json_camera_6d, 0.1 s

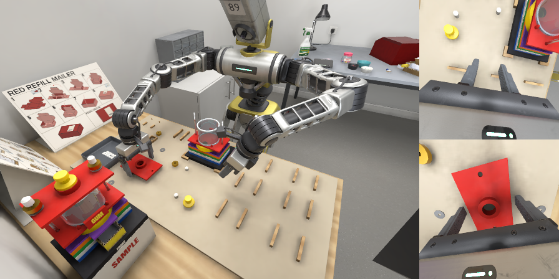R -269 96 769, 3 78 62, -52 54 -66, 103. L 55 93 629, -37 55 75, 52 -55 66, 42. Base. Camera 1398, -3 -78 -62
{"right": {"position": [-0.269, 0.096, 0.769], "rotation": [0.852, 0.304, -0.426, -0.523, 0.541, -0.659], "gripper": 0.103}, "left": {"position": [0.055, 0.093, 0.629], "rotation": [-0.771, -0.631, 0.084, 0.518, -0.545, 0.659], "gripper": 0.042}, "base": [0.000, 0.000, 0.000]}

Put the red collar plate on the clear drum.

{"right": {"position": [-0.269, 0.096, 0.769], "rotation": [0.854, 0.302, -0.424, -0.520, 0.542, -0.660], "gripper": 0.085}, "left": {"position": [0.055, 0.094, 0.629], "rotation": [-0.771, -0.631, 0.084, 0.518, -0.545, 0.659], "gripper": 0.042}, "base": [0.000, 0.000, 0.000]}
